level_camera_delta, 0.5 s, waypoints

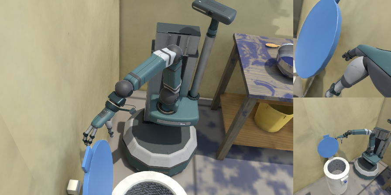R -124 964 639, -6 93 -35, -78 -26 -57, 96, tips 15 -12 123, 21 106 124, 4 106 125. Camera 1834, 6 73 68, 100 -8 0

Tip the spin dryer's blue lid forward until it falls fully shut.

R500502479499497502500
